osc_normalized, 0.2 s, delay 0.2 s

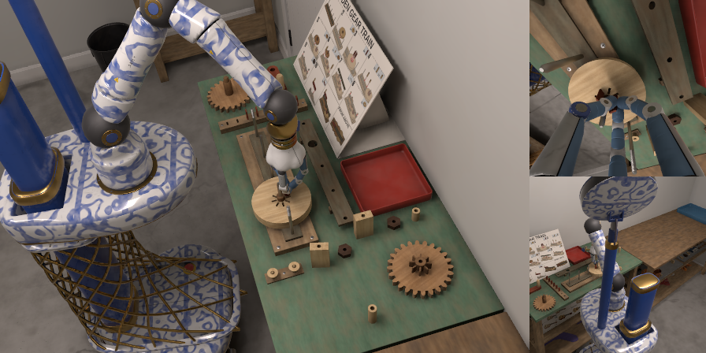R 470 -122 933, -3 -2 -100, 64 -77 0, 2, tips 0 -9 147, 6 3 146, -9 6 147. Base. Camera 488 -1097 2092, -5 66 -75, 99 -8 -13

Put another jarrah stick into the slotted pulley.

[-0.001, -0.001, -0.016, 0.000, 0.000, -0.007, 1.00, 0.000, 0.000, 0.000, 0.000, 0.000, 0.000, 0.000, 0.000, 0.000, 0.000, 0.000, 0.000]
